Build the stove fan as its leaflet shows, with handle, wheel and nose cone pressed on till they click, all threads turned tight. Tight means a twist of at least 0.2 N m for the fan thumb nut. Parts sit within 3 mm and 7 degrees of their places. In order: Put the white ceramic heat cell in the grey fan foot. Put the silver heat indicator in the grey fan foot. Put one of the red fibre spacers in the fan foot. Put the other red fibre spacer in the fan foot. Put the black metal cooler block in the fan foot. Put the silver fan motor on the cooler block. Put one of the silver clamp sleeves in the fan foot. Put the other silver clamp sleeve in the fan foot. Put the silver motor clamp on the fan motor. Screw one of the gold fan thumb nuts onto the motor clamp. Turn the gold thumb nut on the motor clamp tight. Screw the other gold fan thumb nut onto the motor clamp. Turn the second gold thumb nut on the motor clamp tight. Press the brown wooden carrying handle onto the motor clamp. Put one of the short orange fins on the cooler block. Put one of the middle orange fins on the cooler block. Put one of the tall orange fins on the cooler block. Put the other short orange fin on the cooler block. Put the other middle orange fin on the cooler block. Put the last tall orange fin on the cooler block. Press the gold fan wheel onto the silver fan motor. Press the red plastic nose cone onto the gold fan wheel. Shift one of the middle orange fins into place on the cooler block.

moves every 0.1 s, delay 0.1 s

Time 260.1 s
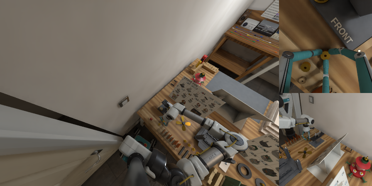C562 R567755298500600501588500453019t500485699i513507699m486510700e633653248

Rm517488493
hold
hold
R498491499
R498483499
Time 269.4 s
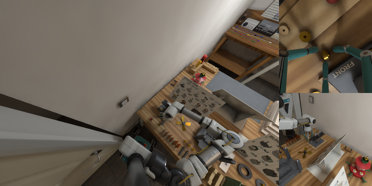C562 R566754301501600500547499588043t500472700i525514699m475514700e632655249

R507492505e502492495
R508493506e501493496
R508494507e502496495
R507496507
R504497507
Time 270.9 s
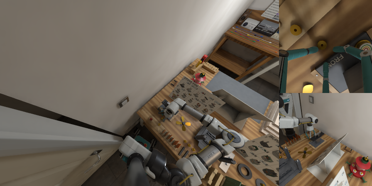C562 R568750308501600500547499588044t500472700i525514699m475516700e631653251

R487493494t500504500i496498500m504496500
R484496492t500505499i494497499m505496499
R485498493t500502500i499499500m501499500
Rt500503499i497498499m503498499
Rt500508498i491495497m509495497
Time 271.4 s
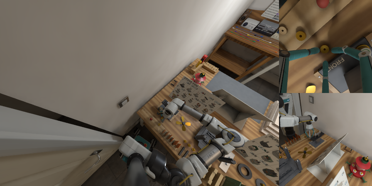C562 R564748305501600500547499588036t500476699i521512699m479512699e630652253

Rt500502500i497499500m503499500
Rt500497501i502502501m498501501
Ri506503502
R499500500
R499504500500499500500
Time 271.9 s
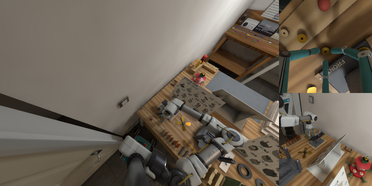C562 R563748305501600500547499588033t500476699i520512699m480511699e630652253

R499509500500498501500
R499512500
R499512500
R499511499
R498509500
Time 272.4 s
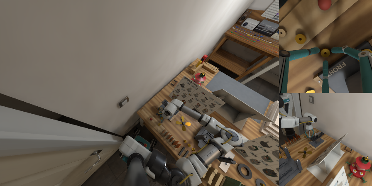C562 R563752305500600500545500589034t500476699i520512699m480511699e630655253

hold
hold
hold
R499500499t500502500i498499500m502499500
Rt500505500i496498500m503498500
Rm503498500
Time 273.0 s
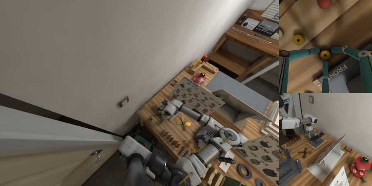C562 R563754305500600500545500589032t500477699i520511699m481511699e630656253

Rt500505500i496498500m503498500
Rt500505500i496498500m503498500
Rm503498500
Rt500499500i501500500m504498500
Rt500504499i496497499m504498499
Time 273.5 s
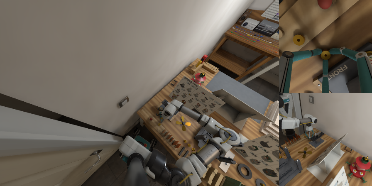C562 R563754305500600500545500589022t500483700i515509700m485509699e630656253

Rt500510496i488492495m512494495
Rt500513496i484491494m513493495
hold
Ri484491494m512492495
Rm513492495
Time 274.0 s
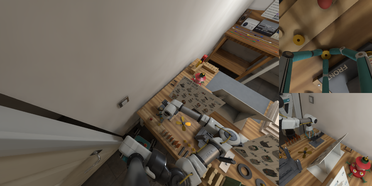C562 R563755305500600500545500589019t500485699i515509699m486508699e630656253

Ri484490494
Ri483490494m514492495
Rt500512496i483489493
Rm515492494
R499495500i482489493m516492494
R498488500t500513496
R499478500m517492494
R499469500i481488492e502482494
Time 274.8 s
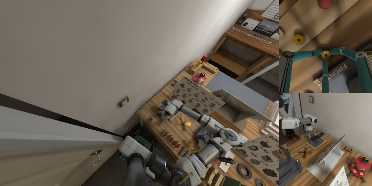C562 R563753305500600500545500589019t500485699i514509699m486508699e630655253

R502458502500498500500e503475491
R505447504500494500500t500514495i480487491m518491493
R509439507500489500500
R514434511500483500500i479487491m518490492
R520435515500480500500m519490492
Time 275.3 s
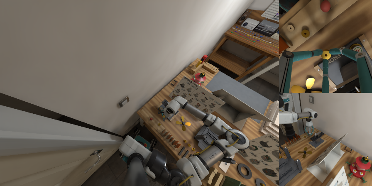C562 R566734307500600501538499593018t500485698i515509699m487508699e631644249

R526437519500477499500
R532442523499477499500
R536447526499478499500e500481491
R537458526500481499500
R534470525500485500500
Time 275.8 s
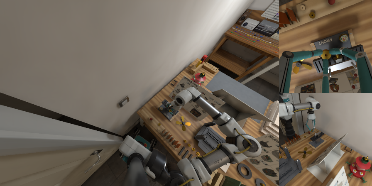C562 R578710316500600500508500600018t500485698i515509699m487508698e631635245

R527484519500490500500
R517498513
R508506507
hold
hold
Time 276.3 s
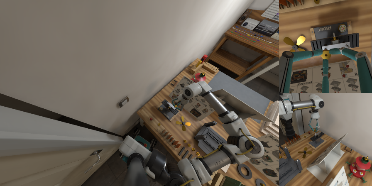C562 R587706322500600500496500600018t500485698i515509699m487508698e631636245

R499500500501500499500
R499499499
hold
hold
R499501499501500502500
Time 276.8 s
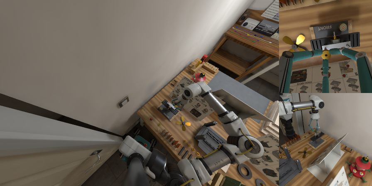C562 R588706322501600501496499600018t500485698i515509699m487508698e631636245

R500504499501500503500
R500506498501500503500
R500506499
R499506499
R498506500
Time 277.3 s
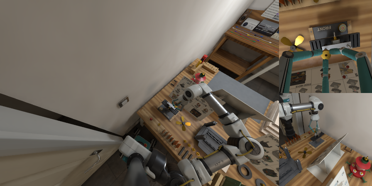C562 R588708322498600502496498600018t500485698i515509699m487508698e632638243

R498505500t501514496m519491493
hold
hold
hold
R499501499
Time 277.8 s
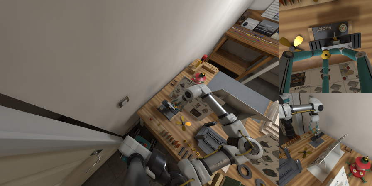C562 R588710322498600502496498600018t500485699i515508699m487508698e632639243

R499504499
R499506499
R499507500
R498507500
R498508500
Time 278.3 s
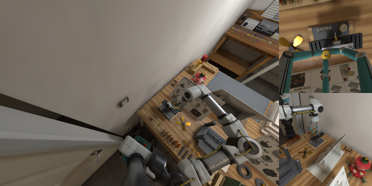C562 R588713322498600502496498600018t500485699i515508699m487508698e633640243

R498508499
R499507499
R499505500
R499502500
hold
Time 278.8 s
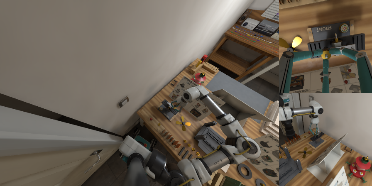C562 R588716322498600502496498600018t500486699i515508699m487508698e633641243

Rt501513495i478488490m518491493
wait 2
R498499499500524500500t501514495i476486489m519490492
R498499499500547500500t501514495e500493497
R497499499500566500500t501514495i476487489m519489492
R497499499500572500500t501514496
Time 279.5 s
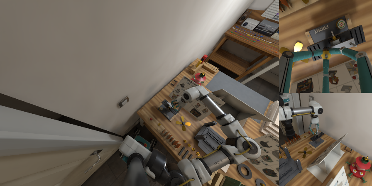C562 R588716322498600503536498593018t500485698i515508699m488509698e633640243

R497499499500574500500e498491499
R497499500501574500500
R497499500501575500500t501514496i475488490
R497499500500575500500t501515495m518490493
R497499501500575500500t501515495e496490504
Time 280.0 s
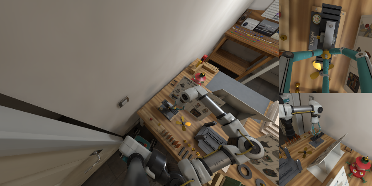C562 R587716322501600503599498514018t500485699i515508699m487508698e632636244

R498499501500575500500t501515495
R498499501500575500500t501515495
R498499501501575500500t501514495
R499499501501575500500t501514495e495492505
R499499501500575499500t501514495i475487489
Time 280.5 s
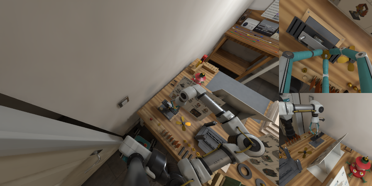C562 R587716322503600501560499420018t500485699i514509699m487508698e630633246

R499499501500575500500t501514495
R500499501500575500500t501514495e496493503
R500499501500575500500t501514496i476487490
R500499501500575500500t501514495i475487489
R500499501500574499500t501514496e498492499
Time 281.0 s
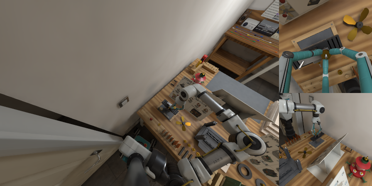C562 R587716322501600497450498413018t500486698i514509699m487508698e628629247

R500499500500574500500t501514496i476487490
R500499500500575500500t501514496
R500499499500575500500t501514495e499491495
R500499499500575500500t501514495i476487489
R500499499500575500500t501514495
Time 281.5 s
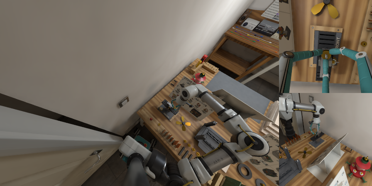C562 R588716322499600497400498491018t500486699i514509699m487508698e627625246

R500499499500575500500t501514496e498488494
R500499498500572500500t501511497i481490493m514492495
R499499498500559500500t500503499i494497498m505497499
R499500499500542500500t500499500i501500500m499500500
R499500499500524500500t500499500i501501500
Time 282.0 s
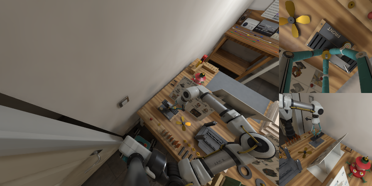C562 R588716322497600500435498576021t500484699i517509699m486509699e626620244

Rt500498500i501501500m498500500
R498499500500504500500t500498500i501501500m498501500
Rt500498500
hold
Rt500498500m499501500
R499499499500487500500t500498500m498501500
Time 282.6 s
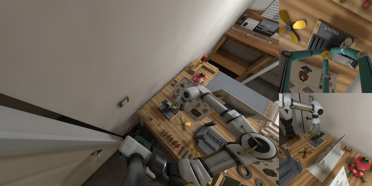C562 R588716322497600500440498580026t500482699i518510699m484510699e626620244

R498499500500465500500t500498500
R498499501500444499500
R498499501500432499500e503512504
R497499501500428499500t500499500
R497499500501426499500
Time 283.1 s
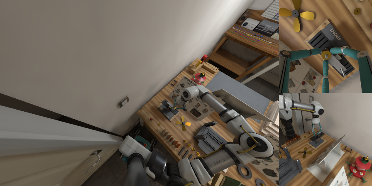C562 R588716322498600498402499521029t500479699i518510699m482511699e627623246

R497498500501426499500
R498499499501426499500e504509499
R498498499501426500500
R498499499501426500500
R498499498501425500500
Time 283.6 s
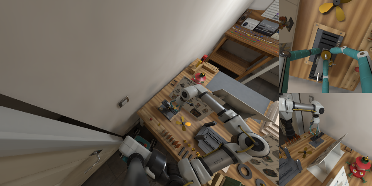C562 R587716322500600499434499425029t500478699i518510699m482511699e628628246

R499499499501425500500e506512496
R499499499501426500500
R498499499500426500500
R498499499500426500500
R498499500500425500500e503510499
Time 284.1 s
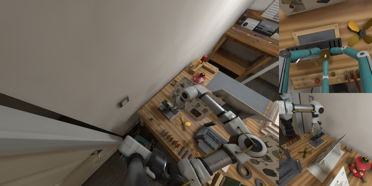C562 R588716322500600500523500403029t500478699i518510699m482511699e630633245

R499499500500426500500
R499499499500426500500
R499499500500426500500e502509500
R499498500500425500500
R499499500500425499500
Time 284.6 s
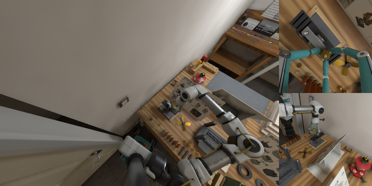C562 R587716322500600500598500482029t500478699i518510699m482511699e631636245

R498499499500425499500
R499499500500426500500e503507499
R498499500499426500500
R498499500499426500500
R498499500500426500500
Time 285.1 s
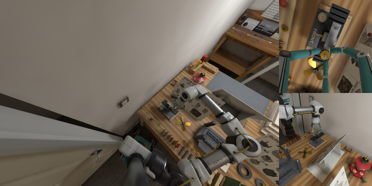C562 R587716322500600500571500570029t500478699i518510699m482511699e632639246

R499499500500434500500t500504500i496498500m503498500e502505498
R499499499500449500500
R498499499500467499500i496498500
R498499500500483499500t500504500i501500500m503498500
Rt500499500i501500500
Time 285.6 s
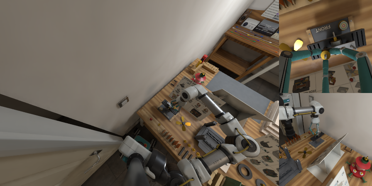C562 R587715322500600500502500600023t500482699i515509700m484509699e632640245

R499499500500498500500t500502500i496497499
Rt500507497i488493496m510495496
Rt500513496i483490494m515492494
R498499499500504500500
R498498499500524500500t500511497
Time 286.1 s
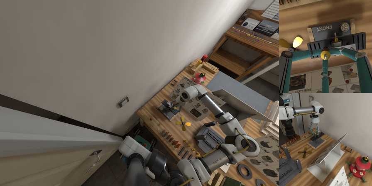C562 R587716322500600500499500600019t500484699i514508699m486507698e632640245

R498498500500546500500
R498498500500563500500t500510497
R498498500500571500500e500493499
R498498500500573500500
R498498500501574500500t500511496i483491493m515492494
